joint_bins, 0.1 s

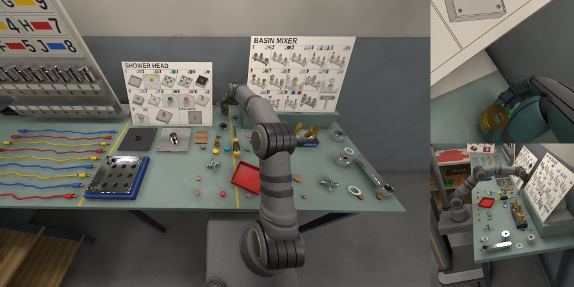R joints -3 40 8 63 -2 40 -6, 660 105 836, 0 0 -100, 97 24 0, 31, tips 13 17 104, 21 60 105, 6 62 105. Torso joints 363. Base. Head 0 50. Camera 17 159 1331, 64 0 -77, 0 -100 0

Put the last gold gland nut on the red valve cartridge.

128 128 128 128 128 128 128 52 128 128 128 128 128 128 128 128 128 128 128 128 128 128 128
